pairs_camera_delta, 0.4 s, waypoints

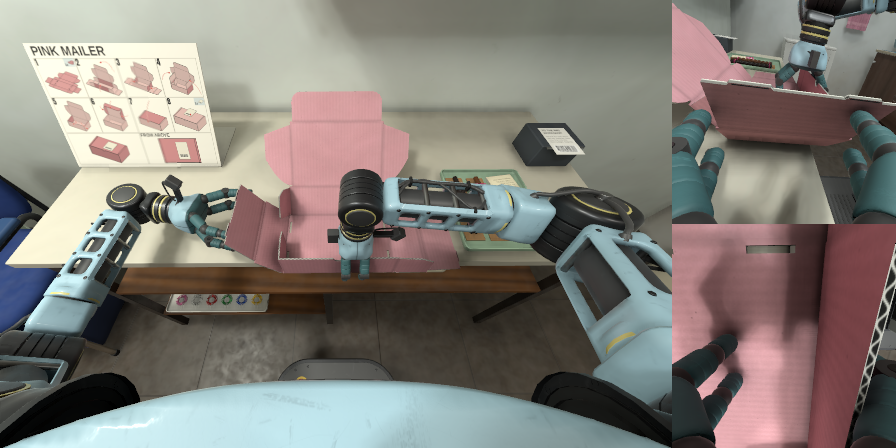R 37 77 558, 0 52 86, 2 86 -52, 69, tips 19 -45 131, 19 40 131, -19 42 131, -19 -45 131. L -211 -11 535, 99 14 5, -7 73 -68, 112, tips 18 61 131, 19 -66 130, -19 -62 131, -19 61 131. Base. Head 0 56. Camera 1280, 0 -56 -83

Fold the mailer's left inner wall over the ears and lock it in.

R: position x=+0 y=+7 z=+8 rotation rx=-2.8 ry=-0.2 rz=-0.2 grip=-3 thumb thumb_x=+0 thumb_y=+3 thumb_z=+0 index index_x=+0 index_y=+0 index_z=+0 middle middle_x=+0 middle_y=+0 middle_z=+0 ring ring_x=+0 ring_y=+3 ring_z=+1 | L: position x=+19 y=-62 z=+39 rotation rx=-23.2 ry=-6.6 rz=-8.4 grip=+1 thumb thumb_x=+1 thumb_y=+4 thumb_z=+0 index index_x=+0 index_y=+1 index_z=+1 middle middle_x=+0 middle_y=-4 middle_z=+0 ring ring_x=+0 ring_y=+3 ring_z=+0 | base forward=+0 left=+0 turn_left=+0.0
